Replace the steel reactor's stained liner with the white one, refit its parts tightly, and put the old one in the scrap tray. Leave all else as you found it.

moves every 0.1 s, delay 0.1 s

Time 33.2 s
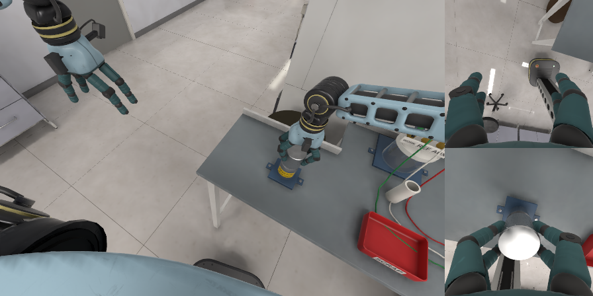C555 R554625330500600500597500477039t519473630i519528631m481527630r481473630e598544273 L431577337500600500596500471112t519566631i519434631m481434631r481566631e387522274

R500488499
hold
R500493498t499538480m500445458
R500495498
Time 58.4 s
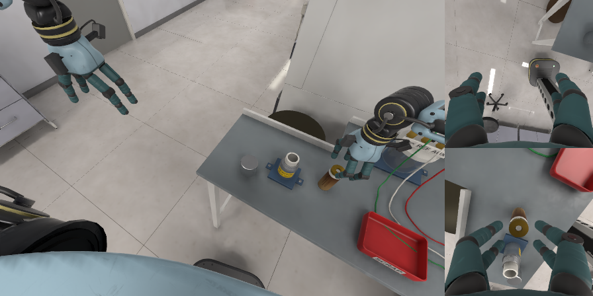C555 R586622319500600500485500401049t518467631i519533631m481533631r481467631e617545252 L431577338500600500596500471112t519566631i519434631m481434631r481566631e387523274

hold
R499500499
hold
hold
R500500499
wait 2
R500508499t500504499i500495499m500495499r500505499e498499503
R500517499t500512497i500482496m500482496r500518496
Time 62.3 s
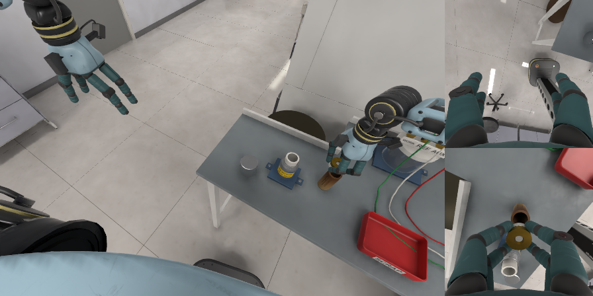C555 R581623321500600500491500400017t519484630i519517630m481516630r481485630e614545256 L431577338500600500596500471112t519566631i519434631m481434631r481566631e387522275

R438486519500478500500
R445489517500479500500e468494532
R455493513500481500500e472497526
R469502509500485500500
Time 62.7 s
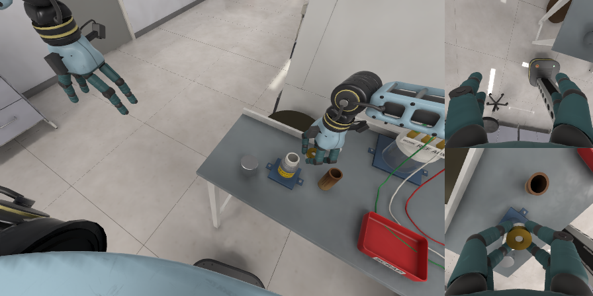C555 R563619327500600500513500401017t519484630i519517630m481516630r481485630e606543266 L431577337500600500596500471112t519566631i519434631m481434631r481566631e387522274

R480510505500488501500
R490511502
R496507500501496501500
R499503499
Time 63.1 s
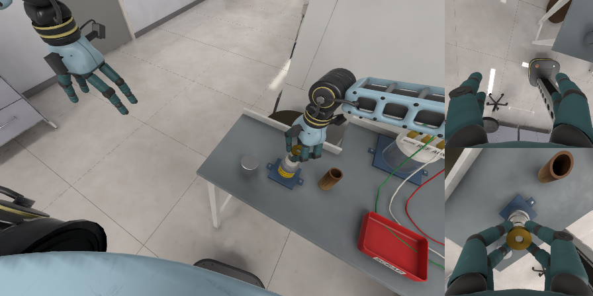C555 R555621330500600500528500404017t519484630i519517630m481516630r481485630e600544271 L431577337500600500596500471112t519566631i519434631m481434631r481566631e387522274

hold
hold
hold
hold
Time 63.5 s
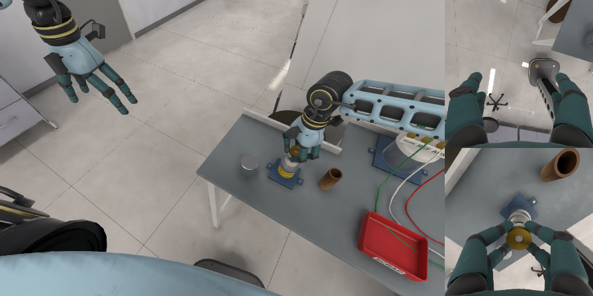C555 R554622330500600500529500404017t519484630i519517630m481516630r481485630e600545272 L431577337500600500596500471112t519566631i519434631m481434631r481566631e387523274

hold
R502499498
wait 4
R500503499
R500507499
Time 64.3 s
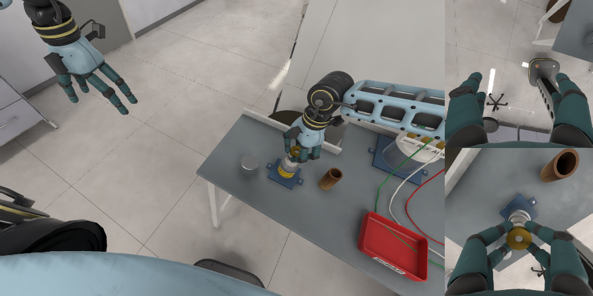C555 R555622330500600500529501404017t519484630i519517630m481516630r481485630e600545271 L431577337500600500596500471112t519566631i519434631m481434631r481566631e387523274

R500509499
R500510499
R501509499
R501508498
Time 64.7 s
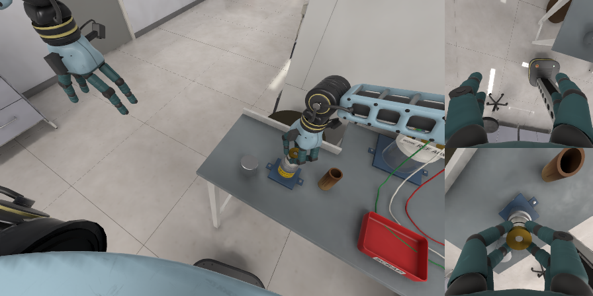C555 R554625330500600500529500404017t519484630i519517630m481516630r481485630e600546272 L431577337500600500596500471112t519566631i519434631m481434631r481566631e387523274

Rt499514494i501476488m501477488r501522489
R501503499
R501501499
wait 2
R501500499t500508497i500487495m500488495r500512495
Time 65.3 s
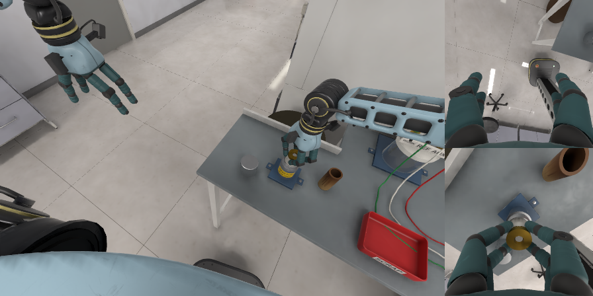C555 R554626330500600500529501404017t519484630i519517630m481516630r481485630e600547272 L431577338500600500596500471112t519566631i519434631m481434631r481566631e387522275

R501499499t500501500i500501500m500501500r500501500
Rt500498500i500502500m500502500r500498500
R501497499500499500500t500496500i500504500m500504500r500496500
R501489499500497500500t500489500i500510500m500510500r500488500
R500480499500494500500t500476500i500523500m500523500r500475500
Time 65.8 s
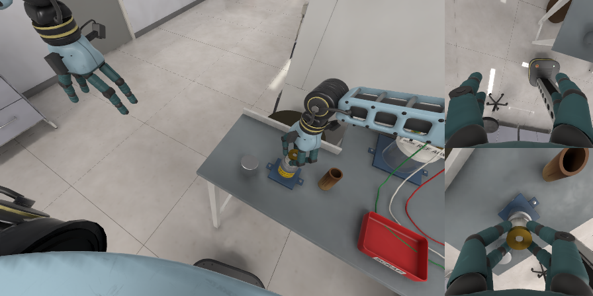C555 R554626330500600500529500404022t519481630i519520630m481519630r481482630e600547272 L431577337500600500596500471112t519566631i519434631m481434631r481566631e387522274

R497472499500490500500t500481501i500519501m500521501
R491470499499486500500i500512501m500513501r500487501
R481481501499484500500i500504500m500504500r500496500
R470496502499482500500
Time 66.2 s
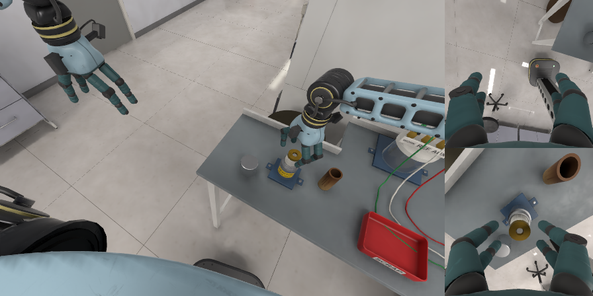C555 R553619330500600500537500407063t519460631i519539631m481540631r481460631e600544272 L431577337500600500596500471112t519566631i519434631m481434631r481566631e387523274

R457512505500481500500
R448521506500479500500
R443526506501478500500
R443526505501478500500
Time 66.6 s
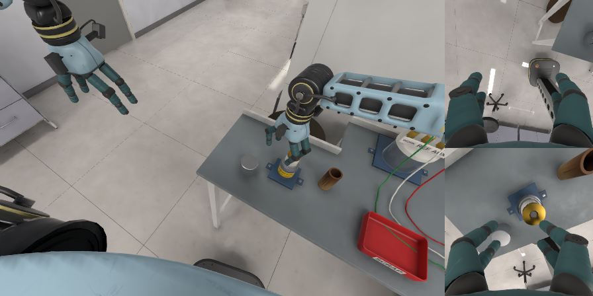C555 R542620332500600499555499417064t519460631i519540631m481540631r481460631e592546277 L431577337500600500596500471112t519566631i519434631m481434631r481566631e387522274

R451529503501480501500
R462525503501483501500
R476524502501486501500
R487523500501489501500
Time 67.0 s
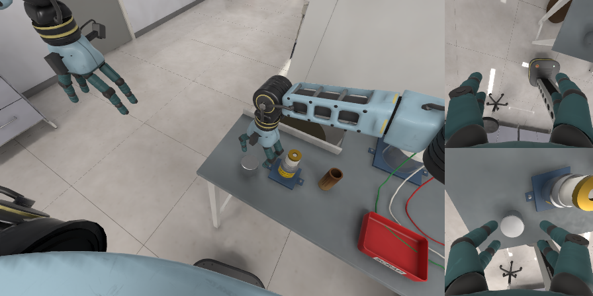C555 R527628333501600499572499431065t519460631i519541631m481540631r481460631e580551283 L431577337500600500596500471112t519566631i519434631m481434631r481566631e388522274

R494518499
hold
hold
hold
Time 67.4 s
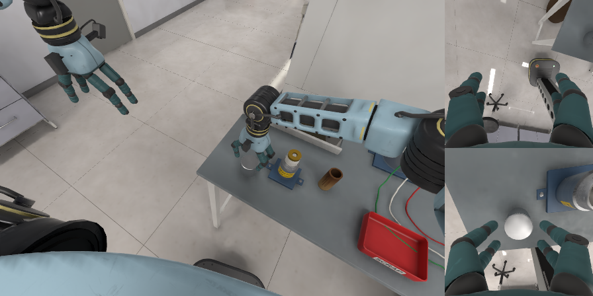C555 R523634334500600500578500438065t519460631i519541631m481540631r481460631e576555284 L431577337500600500596500471112t519566631i519434631m481434631r481566631e387522274

hold
R501499499500500500500
hold
hold
R501507498t500504500i500496500m500496500r500504500
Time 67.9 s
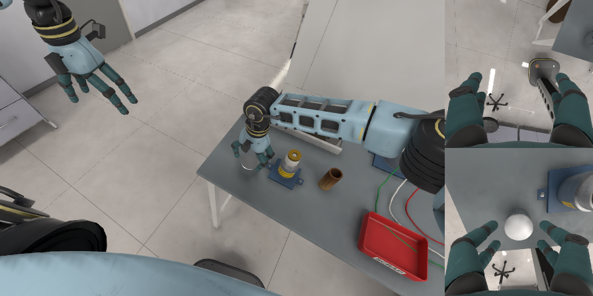C555 R523635334500600500579500438065t519460631i519541631m481540631r481460631e576555284 L431577337500600500596500471112t519566631i519434631m481434631r481566631e387522274

R501514498t500506500i500491500m500491500r500509500
R501524498t500504500i500496500m500497500r500504500
R501528499t500507499i500489499m500489499r500511499
R501529499t499500500i500501500m500502500r500499500
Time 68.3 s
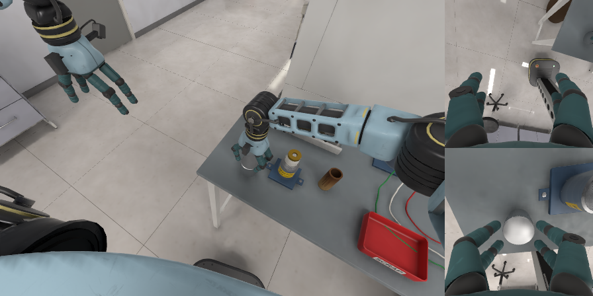C555 R523639334500600499579500438054t519464631i519535631m481535631r481465631e575557284 L431577337500600500596500471112t519566631i519434631m481434631r481566631e387522274

R500524499
R501517499t500497501r500495501
hold
hold
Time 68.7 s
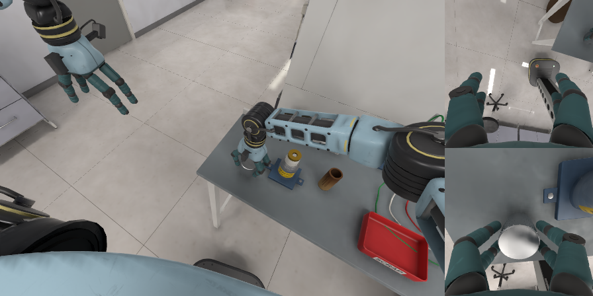C555 R523647334500600499579500438055t518464631i519535631m481536631r481465631e573562284 L431577337500600500596500471112t519566631i519434631m481434631r481566631e387522274

hold
hold
Rt500506500i500494500m500494500r500506500
Rt500504499r500506499
Rt500519496i500472493m500472493r500528493
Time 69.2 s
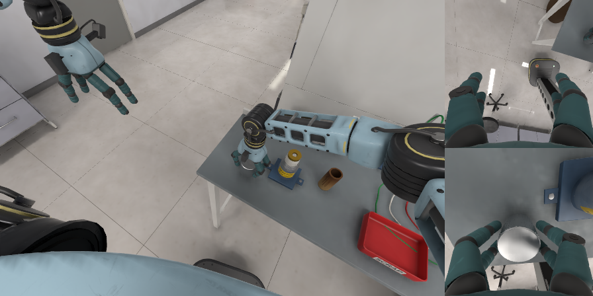C555 R523647334500600500579500438051t519467631i519533631m481534631r481466631e573562284 L431577337500600500596500471112t519566631i519434631m481434631r481566631e387522274

Rt500505500i500495500m500495500r500505500
Rt500506499i500490498m500490498r500511498
Rt500523493i500466486m500466487r500536486
Rt500537482i500447466m500447467r500554466
R500499498t499541477i500444457m500444458r500557457
R500497498500499500500t499539478
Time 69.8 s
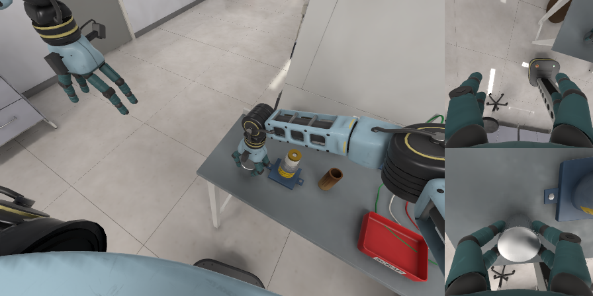C555 R523647334500600500578500438038t520473630i519527631m481528631r481472631e573562284 L431577337500600500596500471112t519566631i519434631m481434631r481566631e387522274

R500489498501496500500t498538479r500555458
R501477498501493500500e504485501
R503460499501488500500t498538480i500445458e509474500
R506446498500484500500
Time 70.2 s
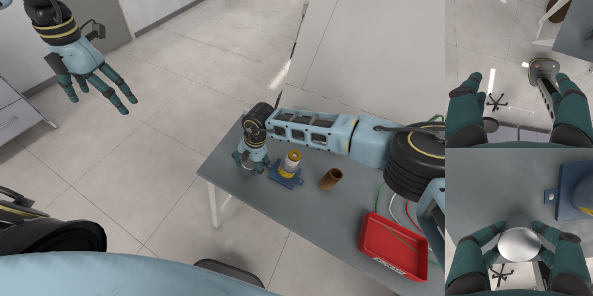C555 R523644334500600500581500442038t519474629i519528631m481528631r481472631e575559284 L431577337500600500596500471112t519566631i519434631m481434631r481566631e387522274

R511443497500482500500
R517444496500481500500
R524446495499480500500
R532446495499478500500
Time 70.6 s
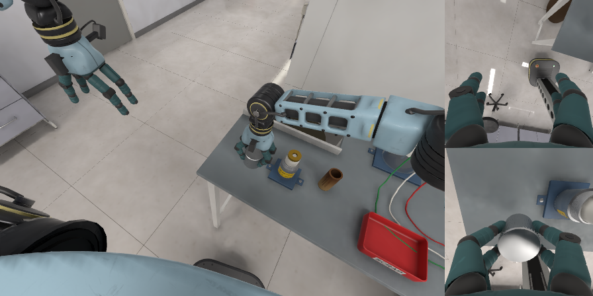C555 R525630333500600501590500455038t519474629i519528631m481528631r481473631e579551283 L431577337500600500596500471112t519566631i519434631m481434631r481566631e387523274

R538443494499476500500
R542442493500475500500
R544440493500475500500
R544441493500475500500
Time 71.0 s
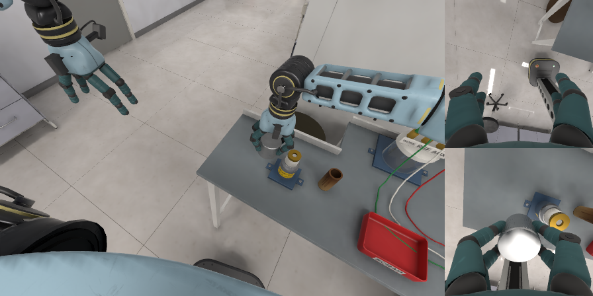C555 R537611332500600500598500482038t519474629i519528631m481528631r481473631e592541276 L431577337500600500596500471112t519566631i519434631m481434631r481566631e387523274

R540448493499476500500
R536459494499476500500
R530478495499477500500
R525498496500477499500
